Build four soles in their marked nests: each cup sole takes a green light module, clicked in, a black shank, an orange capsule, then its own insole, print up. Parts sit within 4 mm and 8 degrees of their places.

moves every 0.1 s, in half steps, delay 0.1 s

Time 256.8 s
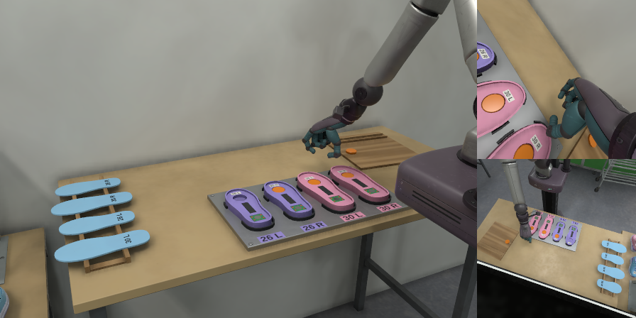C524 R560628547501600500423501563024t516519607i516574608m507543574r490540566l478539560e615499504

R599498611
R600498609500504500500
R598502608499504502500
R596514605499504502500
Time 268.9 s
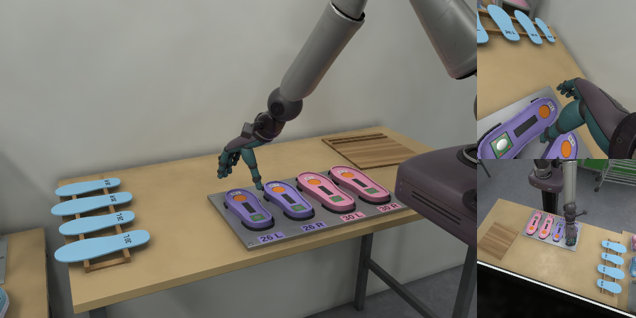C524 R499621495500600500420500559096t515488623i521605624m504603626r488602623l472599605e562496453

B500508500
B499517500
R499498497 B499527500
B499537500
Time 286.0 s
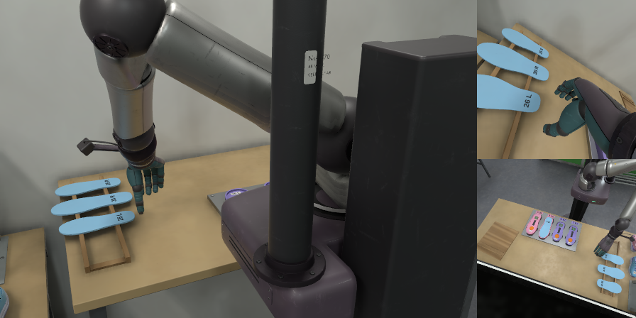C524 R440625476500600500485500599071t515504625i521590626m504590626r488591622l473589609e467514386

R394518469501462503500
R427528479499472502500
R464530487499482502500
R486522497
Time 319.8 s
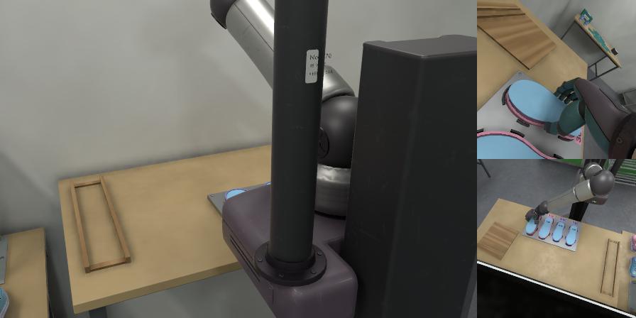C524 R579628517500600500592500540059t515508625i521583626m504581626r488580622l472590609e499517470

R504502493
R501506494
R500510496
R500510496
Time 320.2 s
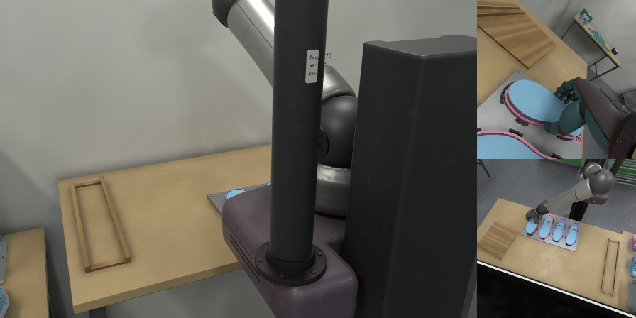C524 R580628517500600500592500540059t515508625i521583626m504581626r488580622l472590609e500517470

R501508498
hold
hold
hold
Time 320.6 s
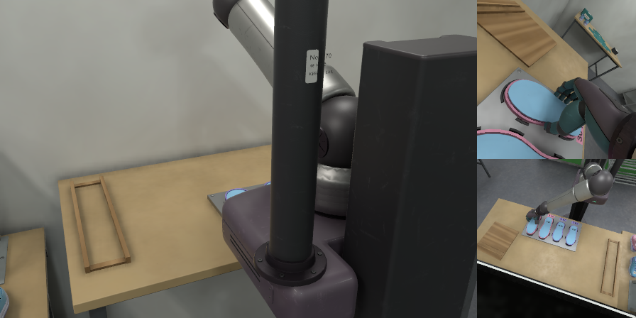C524 R580630517500600500592500540059t515508625i521583626m504581626r488580622l472590609e500517471

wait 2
Rt500504500i500498500m500499500
Rt500499500i500499500m500499500r500499500
Rt500498500i500502500m500502500r500502500l500502499
Rt500496500i500505500m500505500r500505500l500504498
Rt500496500i500505500m500505500r500506500
Rt500498500i500504500m500507500r500509500l500502499
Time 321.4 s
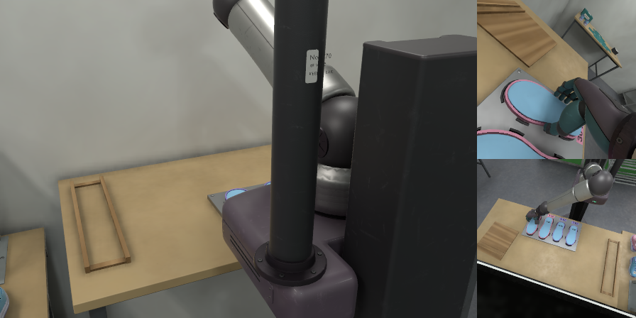C524 R580630517500600500592500540064t515506625i521585626m504583626r488582622l472590609e500517471

hold
hold
R502488496t500489500i500512500m500513500r500512500l499513495
R503468495t500484499i500516499m500517500r500517500
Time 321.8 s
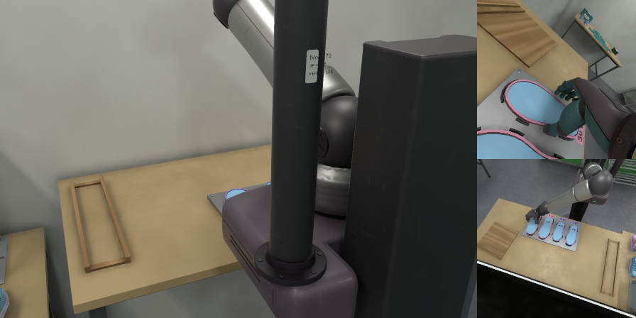C524 R580630517500600500592500540071t515503625i521589626m504590626r488590622l473588609e500517471

R507438488l500510496
R510408478i500505498l499507496
R516390466
R518386458t500499500
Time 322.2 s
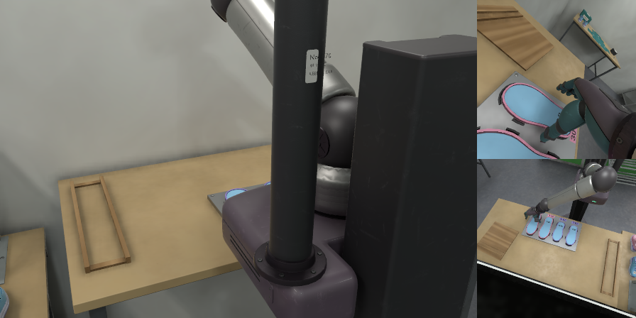C524 R580622515501600500592500540096t515489623i521605625m504606626r488607622l473601604e499513467

R519402456i500501500
R517424464l501499501
R512452474
R508474486l500501500
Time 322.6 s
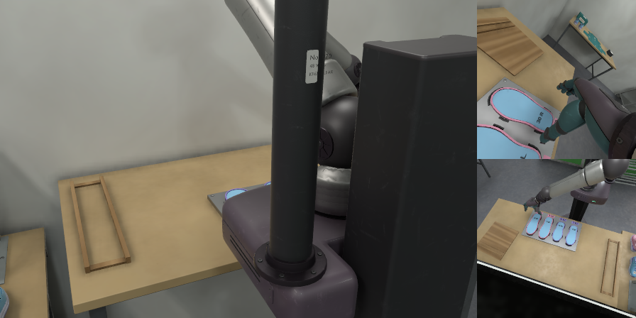C524 R583605509500600500592500540096t515488623i521606624m504607626r488607622l472604602e498502457

hold
hold
hold
hold
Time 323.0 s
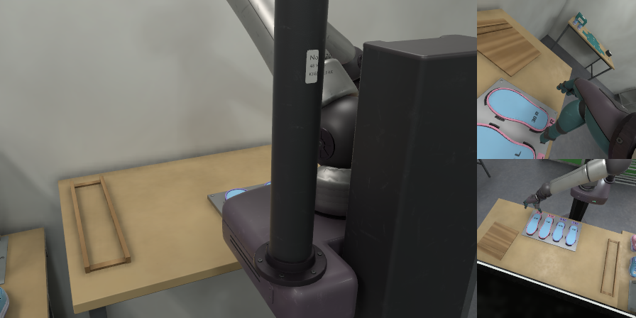C524 R584602507500600500592500540096t515488623i521606624m504607626r488607622l472604603e498500455

hold
R501500498
hold
hold
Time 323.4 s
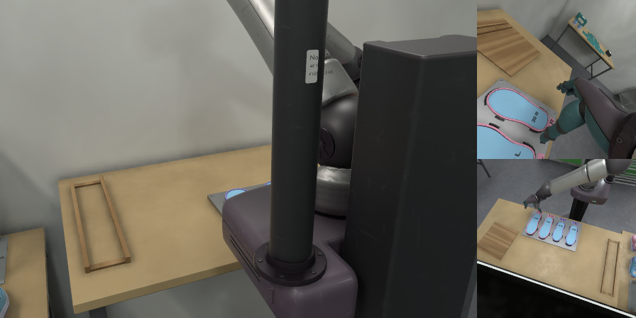C524 R584602507500600500592500540096t515488623i521606624m504607626r488607622l472604603e498500455

hold
hold
hold
hold
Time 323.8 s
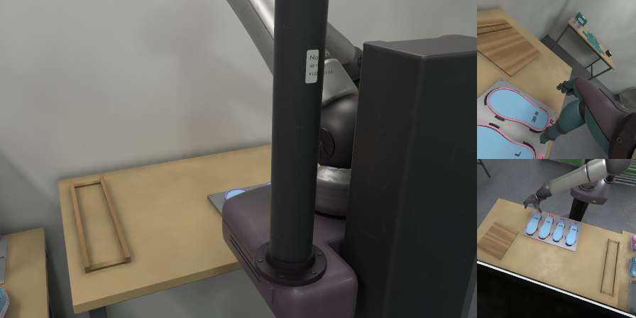C524 R584602507500600500592500540096t515488623i521606624m504607626r488607622l472604603e498500455

done
